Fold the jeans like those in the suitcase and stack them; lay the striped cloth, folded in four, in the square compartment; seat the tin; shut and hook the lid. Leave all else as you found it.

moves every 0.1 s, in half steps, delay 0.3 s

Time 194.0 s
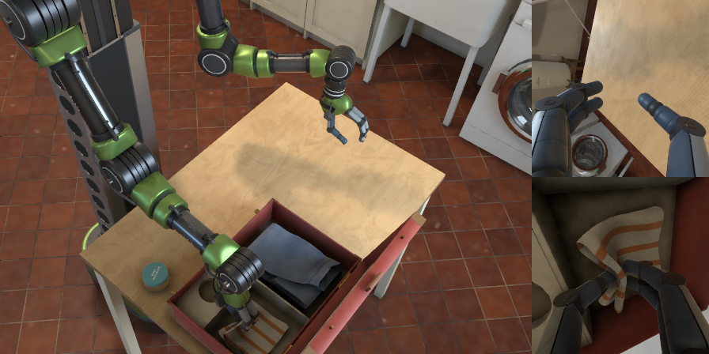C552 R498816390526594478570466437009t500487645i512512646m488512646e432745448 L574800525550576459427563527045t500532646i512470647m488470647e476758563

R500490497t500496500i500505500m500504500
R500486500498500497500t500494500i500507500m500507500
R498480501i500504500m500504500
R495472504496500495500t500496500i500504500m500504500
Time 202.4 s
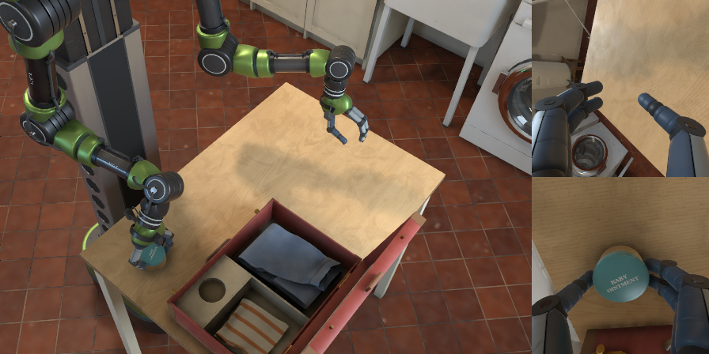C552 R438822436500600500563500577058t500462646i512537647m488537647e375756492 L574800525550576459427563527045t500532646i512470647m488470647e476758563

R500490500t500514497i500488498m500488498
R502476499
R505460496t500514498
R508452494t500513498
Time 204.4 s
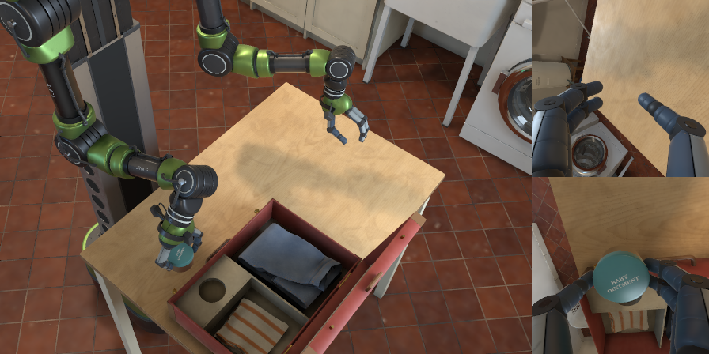C552 R460796421500600500563500577057t500463645i512537646m488536646e398759479 L574800525550576459427563527045t500532646i512470647m488470647e476758563

R549506466
R546512468
R542514469
R539516472
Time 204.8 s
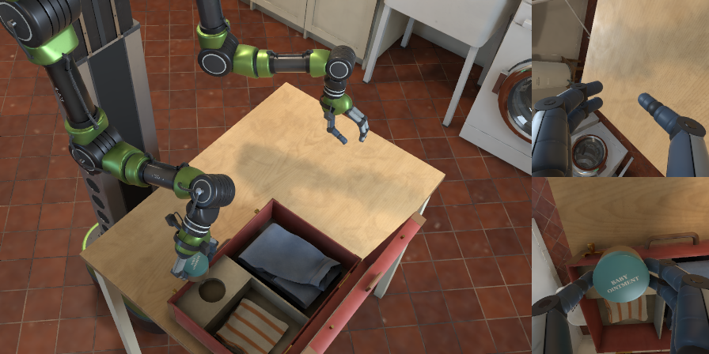C552 R470796414500600500563500577057t500463645i512537646m488536646e408758473 L574800525550576459427563527045t500532646i512470647m488470647e476758563

R529514479
R518510488
hold
hold
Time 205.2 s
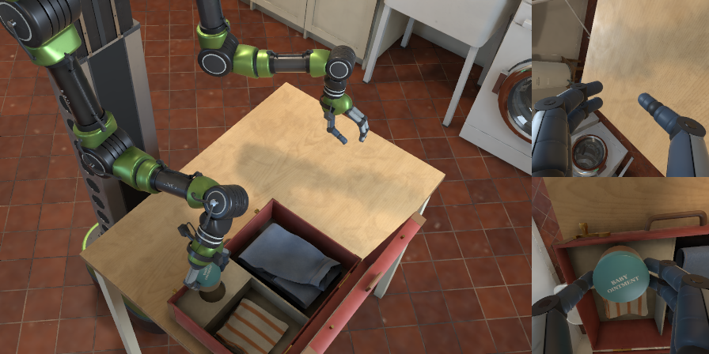C552 R477799409500600500563500577057t500463645i512537646m488536646e414756468 L574800525550576459427563527045t500532646i512470647m488470647e476758563

hold
hold
R497500500
R497506500
R497510500
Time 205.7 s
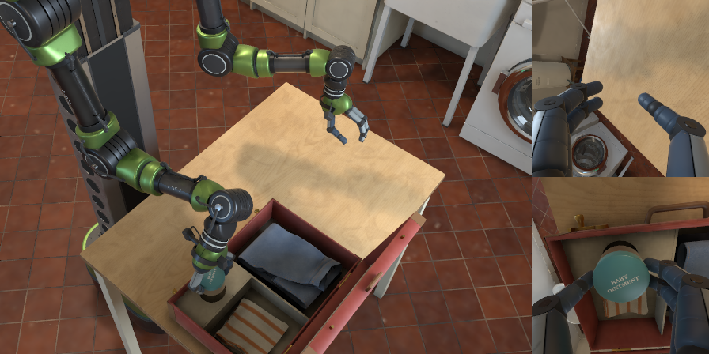C552 R478800408500600500563500577057t500463645i512537646m488536646e417755467 L574800525550576459427563527045t500532646i512470647m488470647e476758563

R497512500
R498512501
R498512501
R498514501
R498514501
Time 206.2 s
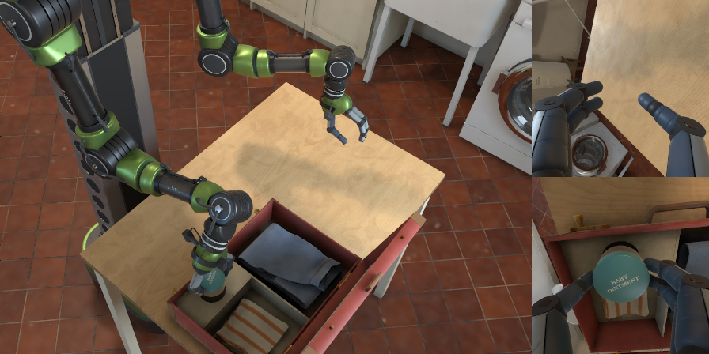C552 R478801408500600500563500577057t500463645i512537646m488536646e416755467 L574800525550576459427563527045t500532646i512470647m488470647e476758563

R497514500
R497514500
R497514500
R498512501
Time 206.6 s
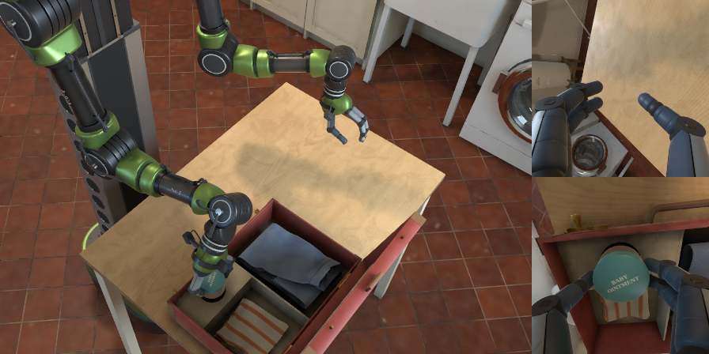C552 R478803408500600500563500577057t500463645i512537646m488536646e416755467 L574800525550576459427563527045t500532646i512470647m488470647e476758563

R498510501
R498510501
R498508501
R498508501
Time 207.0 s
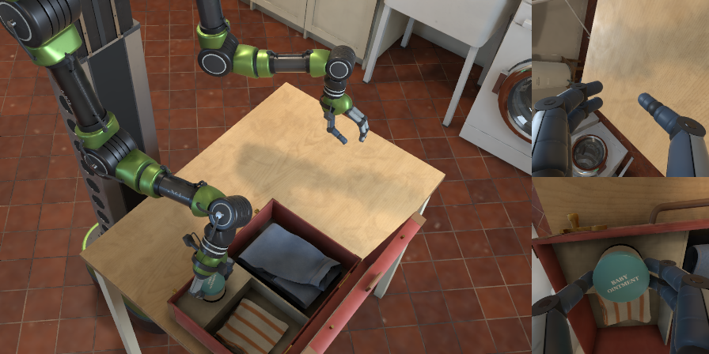C552 R478806408500600500563500577057t500463645i512537646m488536646e416755467 L574800525550576459427563527045t500532646i512470647m488470647e476758563

R498508501
R497508500
R497508500
R497508500
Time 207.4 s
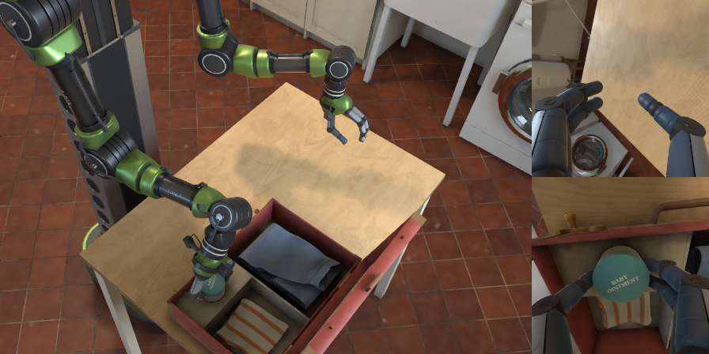C552 R478808408500600500563500577057t500463645i512537646m488536646e416755467 L574800525550576459427563527045t500532646i512470647m488470647e476758563

R498508501
R498506501
R498506501
R498508501
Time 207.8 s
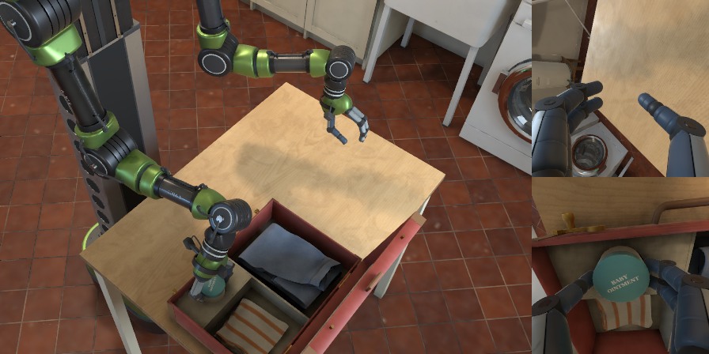C552 R478809408500600500563500577057t500463645i512537646m488536646e416756467 L574800525550576459427563527045t500532646i512470647m488470647e476758563

R498510501
R498498501
hold
hold
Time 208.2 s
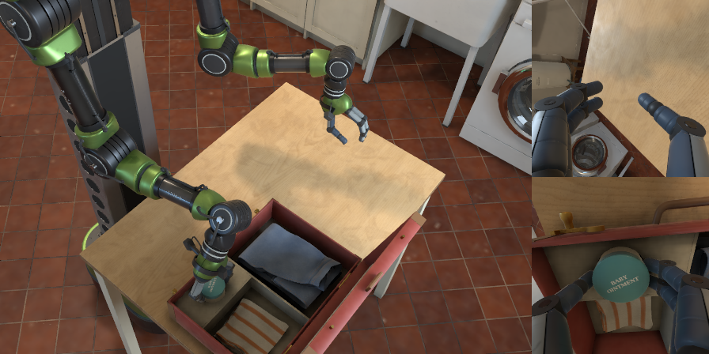C552 R478810408500600500563500578056t500463645i512536646m488536646e416755467 L574800525550576459427563527045t500532646i512470647m488470647e476758563

hold
hold
hold
Rt500510499i500492499m500492499
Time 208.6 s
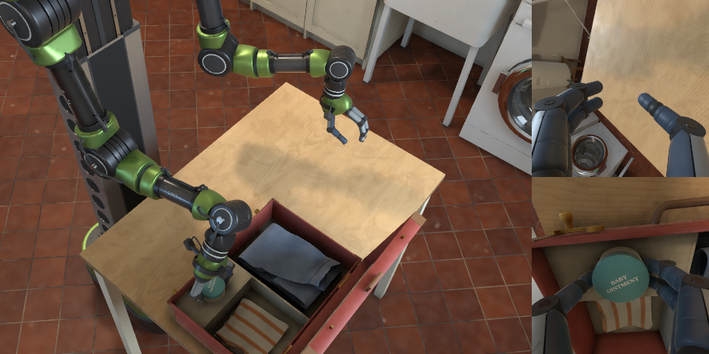C552 R478810408500600500563500577056t500463645i512536646m488536646e416756467 L574800525550576459427563527045t500532646i512470647m488470647e476758563

Rt500503500i500498500m500498500
R497488500t500499500i500501500m500501500
R497476500t500498500i500502500m500502500
R497462500t500497500i500503500m500503500
R498452501t500500499i500501500m500501500
R502444503496492498500t500495500i500505500m500506500
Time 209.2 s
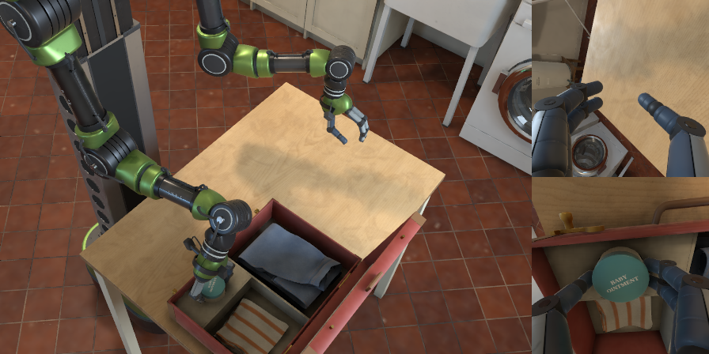C552 R478810408500600500563500577059t500461645i512537646m488537646e416756467 L574800525550576459427563527045t500532646i512470647m488470647e476758563

R508440504493482495500t500498500i500502500m500503500
R515440506492472493500i500502500
R518442506491464492500i500499500
R522448508491462492500t500505500i500497500m500497500
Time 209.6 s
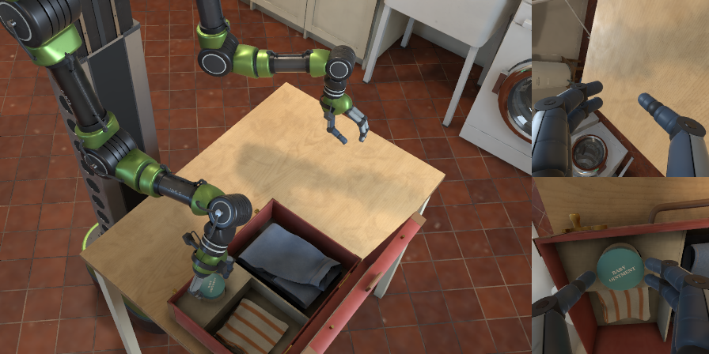C552 R479803408500600499563500578064t500459645i512540646m488539646e416756467 L574800525550576459427563527045t500532646i512470647m488470647e476758563

R520456509491464492500t500503500i500498500
R513470507493474495500t500505500i500496500m500496500
Rt500500501i500499500m500499500
hold
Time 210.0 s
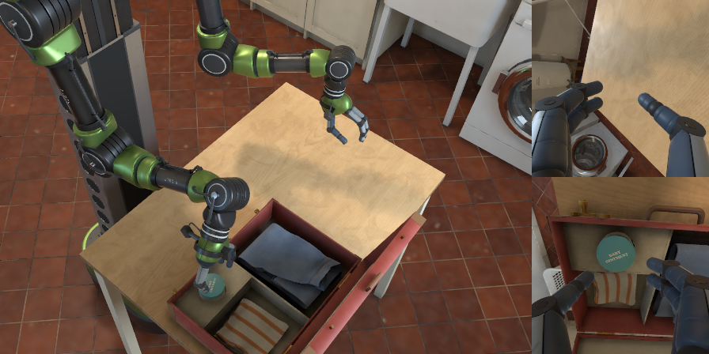C552 R482794409505600495548502588066t500458645i512540646m488541646e414756469 L574800525550576459427563527045t500532646i512470647m488470647e476758563

R500498500i500501500
Rt500499500
hold
B504499500
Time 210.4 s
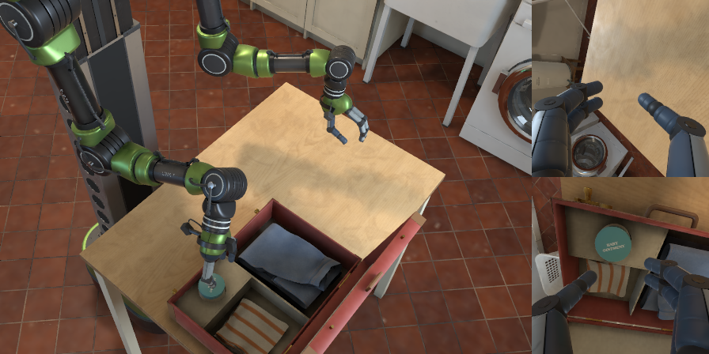C552 R483790410507599493538504592061t500460646i512538646m488538646e413757470 L574800525550576459427563527045t500532646i512470647m488470647e476758563

B514497499
B525494499
B531493499
B527494499
B515496499
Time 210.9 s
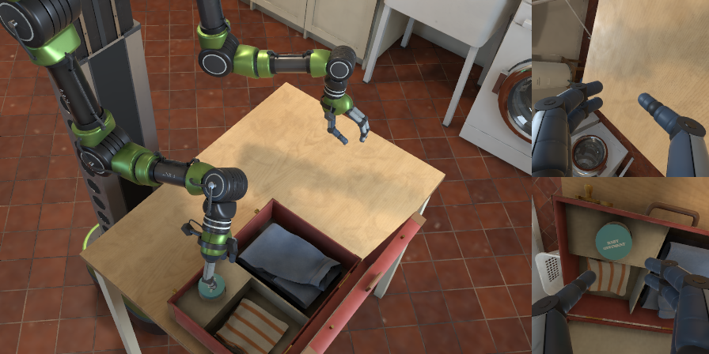C552 R484790408508599493538504592062t500460646i512539646m488539646e414757468 L575800524550576459427563527045t500532646i512470647m488470647e477758561

hold
hold
hold
hold
